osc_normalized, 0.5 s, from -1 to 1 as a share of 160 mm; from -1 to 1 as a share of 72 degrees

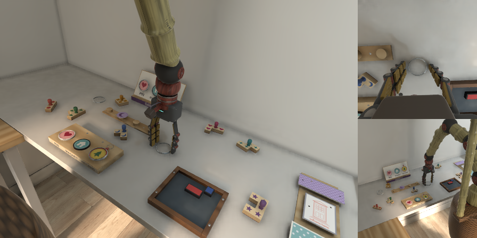R 617 57 823, 0 0 -100, 5 -100 0, 70. Base. Camera 145 -280 1312, 72 43 -55, 57 -82 10

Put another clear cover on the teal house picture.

[-0.002, -0.003, -0.018, -0.002, 0.002, 0.000, 0.19, 0.000, 0.000, 0.000]
